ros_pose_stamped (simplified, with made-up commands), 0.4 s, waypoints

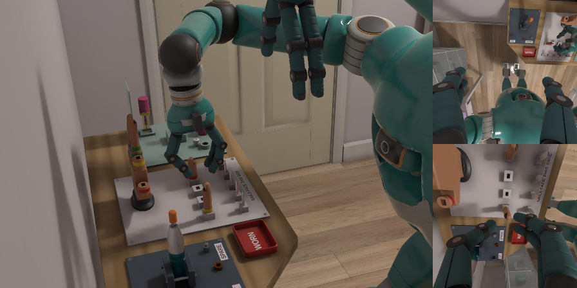R 489 -137 907, -8 -1 -100, -99 -14 8, 29, tips 0 -24 145, 12 22 146, -12 22 147. L 417 139 1208, 0 0 -100, 0 -100 0, 126, tips 0 75 145, 12 -74 147, -12 -74 147. Base. Camera 668 794 1484, -20 -85 -49, -97 25 -5
right_pose: {position: {x: 0.4893, y: -0.1369, z: 0.9068}, orientation: {x: 0.754, y: -0.656, z: -0.027, w: 0.029}}
right_gripper: {position: 0.0292}
right_thumb: {thumb_x: 0.0000, thumb_y: -0.0238, thumb_z: 0.1452}
right_index: {index_x: 0.0115, index_y: 0.0224, index_z: 0.1462}
right_middle: {middle_x: -0.0115, middle_y: 0.0225, middle_z: 0.1466}
left_pose: {position: {x: 0.4170, y: 0.1395, z: 1.2079}, orientation: {x: 1.000, y: 0.000, z: 0.000, w: 0.001}}
left_gripper: {position: 0.1261}
left_thumb: {thumb_x: 0.0000, thumb_y: 0.0751, thumb_z: 0.1454}
left_index: {index_x: 0.0115, index_y: -0.0740, index_z: 0.1465}
left_middle: {middle_x: -0.0115, middle_y: -0.0741, middle_z: 0.1465}
base: {forward: 0.0000, left: 0.0000, turn_left: 0.000}

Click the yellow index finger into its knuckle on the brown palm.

right_pose: {position: {x: 0.4828, y: -0.1320, z: 0.8555}, orientation: {x: 0.809, y: -0.587, z: -0.023, w: 0.034}}
right_gripper: {position: 0.0295}
right_thumb: {thumb_x: 0.0000, thumb_y: -0.0240, thumb_z: 0.1451}
right_index: {index_x: 0.0115, index_y: 0.0223, index_z: 0.1463}
right_middle: {middle_x: -0.0115, middle_y: 0.0232, middle_z: 0.1468}
left_pose: {position: {x: 0.4170, y: 0.1393, z: 1.2080}, orientation: {x: 1.000, y: 0.000, z: 0.000, w: 0.001}}
